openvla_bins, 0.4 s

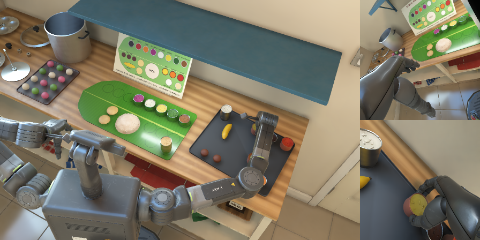R 378 36 1560, -3 59 81, 28 -77 57, 49, tips 15 14 124, 23 78 126, 6 79 125, -10 40 62, -21 39 56. L -418 80 1155, -3 60 80, -11 79 -60, 96, tips 15 12 123, 21 -106 124, 4 -106 125, -13 -107 122, -28 -104 102. Base. Camera 1307, 3 -60 -80

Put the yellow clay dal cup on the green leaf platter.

129 114 110 128 128 128 92 127 129 127 129 127 127 128 128 128 128 128 126 128 128 127 128 128 128 128 128 128 255 128 128 128 128 128 128 128 128 128 128 128 128 128 128 128 128 128 128
